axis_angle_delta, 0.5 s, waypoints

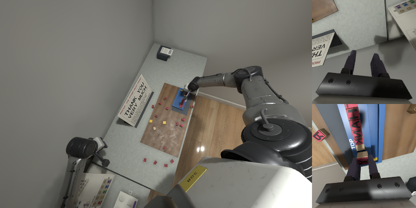R 377 -518 86, 13 7 -99, 87 46 15, 23. L 400 189 298, 0 0 -100, 0 100 0, 40. Base. Head -40 69. Camera 203 -36 966, 28 -23 -93, -64 -77 0

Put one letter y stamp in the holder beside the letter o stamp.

right position: 0.4 -1.2 -1.2; rotation: 0.19 -0.15 -0.97 2.1; gripper: 0.0
left position: 0.0 0.0 0.0; rotation: -0.68 0.65 -0.34 0.1
base: 0.0 0.0 0.0
